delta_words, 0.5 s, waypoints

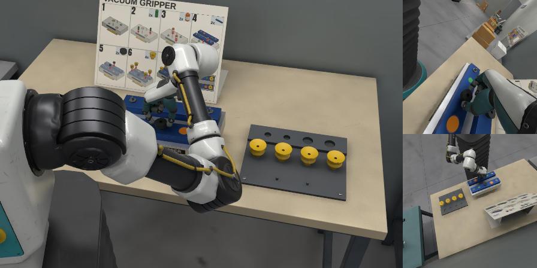R -112 804 921, 0 100 1, -98 0 20, 18, tips 16 25 126, 14 73 126, 6 43 74, -10 41 66, -21 39 60. Base. Camera 938, 0 68 73, 100 1 0

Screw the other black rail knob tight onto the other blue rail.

R left 1 up 1 near 2 cw 1 close 18t502534486i505466488m500500495r500500495l501500495 B499500500
